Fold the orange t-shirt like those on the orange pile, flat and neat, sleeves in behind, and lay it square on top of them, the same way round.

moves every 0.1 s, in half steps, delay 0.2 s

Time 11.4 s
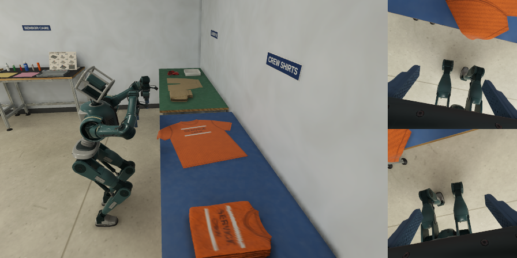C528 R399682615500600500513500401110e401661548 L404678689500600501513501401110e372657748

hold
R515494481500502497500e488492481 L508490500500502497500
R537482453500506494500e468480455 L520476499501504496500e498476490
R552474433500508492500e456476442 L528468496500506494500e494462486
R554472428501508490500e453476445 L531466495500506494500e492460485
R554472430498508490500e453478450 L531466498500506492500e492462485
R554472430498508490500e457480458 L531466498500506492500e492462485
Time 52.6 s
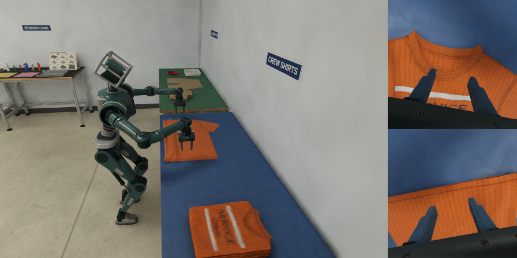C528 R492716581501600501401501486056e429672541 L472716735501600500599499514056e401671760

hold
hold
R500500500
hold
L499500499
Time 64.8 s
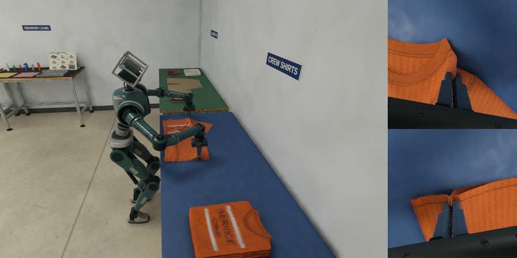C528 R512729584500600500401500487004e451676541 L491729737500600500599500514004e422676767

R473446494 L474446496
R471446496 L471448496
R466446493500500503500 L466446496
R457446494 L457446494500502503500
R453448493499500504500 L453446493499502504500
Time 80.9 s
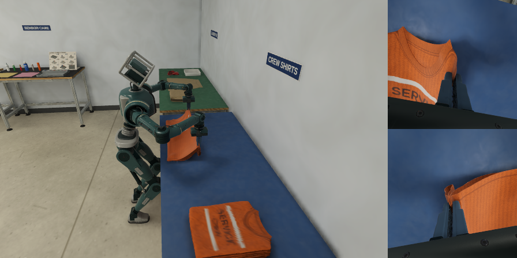C528 R511707584500600500401500486004e457659533 L490707738500600500599500513004e426661776

hold
R497500500
hold
hold
hold
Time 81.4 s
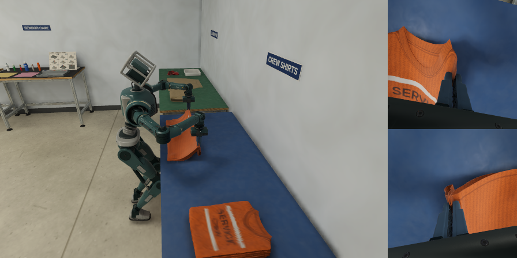C528 R511707584500600500401500486004e458659532 L490707737500600500599500513004e426661777

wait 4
R500502500500500503500 L500504500500500503500
R501518499498500514500 L503518500498500514500
R508536500496500526500 L510534501496500526500
R539544505496500531500 L539542508496500531500
R567542509495500530500 L567542512497500530500
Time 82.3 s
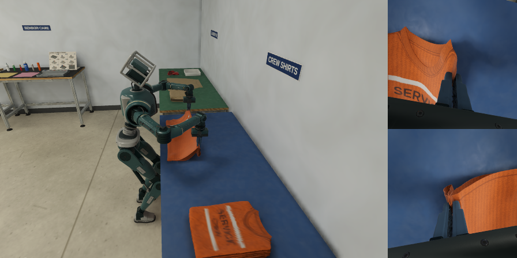C528 R511709584493600499401493486004e459659533 L491709737493600499599507513004e428661776

R574540510494500524500 L576540511497500524500
R568542508495500517500 L569542510498500517500
R556548507497500516500 L556550510499500513500
R546556506497500516500 L544558507499502516500
R534554504498500514500 L533554508499502516500
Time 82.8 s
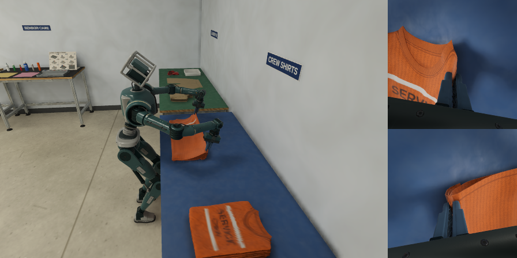C528 R528721586470595496406469487004e476664553 L507721739470595495594530513004e448666762

R524546500498500511500 L524544506499500513500
R516532501496500507500 L516530503500500508500
R510520501496500504500 L509522502500500506500
R506510500499500501500
hold
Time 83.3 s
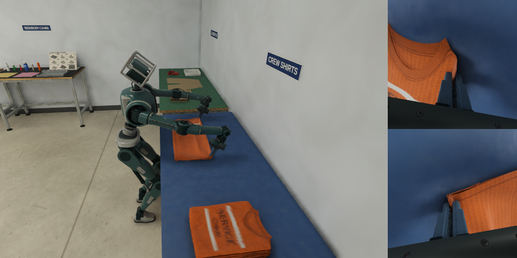C528 R535732587458591495410458488004e484669576 L514732740459591494590542512004e462670742

hold
hold
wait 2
L503500500
hold
hold
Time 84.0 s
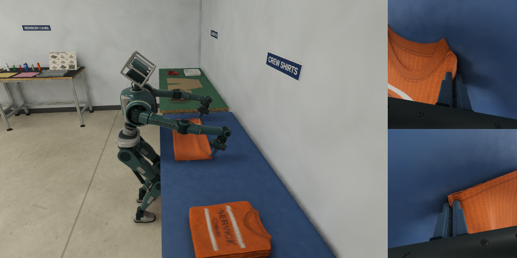C528 R535733587458591494410458488004e485670580 L514733741458591494590542512004e463671740

hold
R496498499500500500507 L494498500500500500515
R493498499500500500518 L490496499500500500518
R490496499 L490496499
R490496499 L491496498
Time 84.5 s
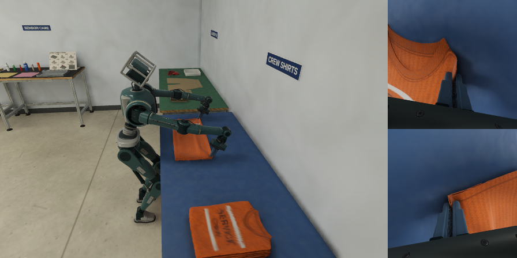C528 R535733587458591494410458488004e485670579 L515733741458591494590542512004e463670740

hold
R500496500 L500496500
R507482504501500496500 L507484501501500496500
R513468504502500489500 L514468502501500490500
R517460502502500486500 L517458502502500486500
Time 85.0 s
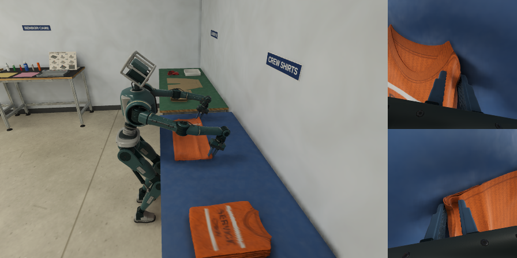C528 R533732587458591494410458488022e484670574 L513732740458591494590542512022e461670744

R517458502502498486505 L516460501502500486506
R509460514504494487500 L507462490504496487500
R500462521506492487509 L493462481504490487506
R494464527506490487500 L487462475505488486500
R495466530506488487500 L486464471504488487500
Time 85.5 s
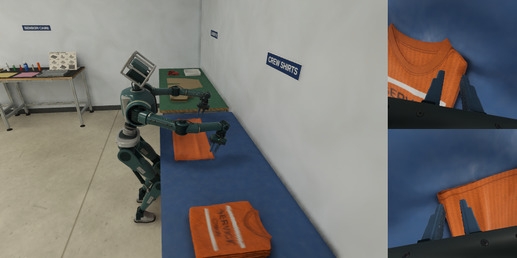C528 R537722589469595495406469486027e482664567 L516722740469595496594531514028e458666750

R494478540505478491500 L478478456505480491500
R490492550504468496505 L467494441504468496504
R488500559505464497500 L458502433503464497500
R489502560505464497500 L458502433503464497500
R489502560505464497500 L459500431505464497500
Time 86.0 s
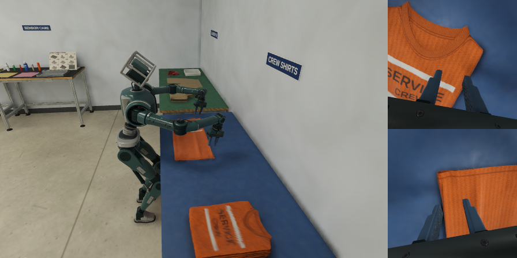C528 R535715598479598496408479468038e481662563 L510715730479598497593521532037e451665759

R489502560505464497504 L461500430505464497504
R488500559504466496500 L459500431503462497500
R488500559504466496500 L459500431503462497500
R490500559505464497500 L459500431504464498500
R490500559505464497504 L459500431504464498504
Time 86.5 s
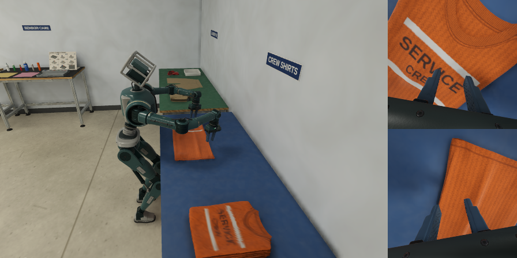C528 R532716614484599494423484439042e483662569 L499716711485599495578515561041e448667761

R488500559505464497500 L458502433504464496500
R489500560505464497500 L458500433504464496500
R489500560504464496500 L459500431504464496500
R489500560504464496504 L459500431504464498505
R489500560505464497500 L459500431504464498500
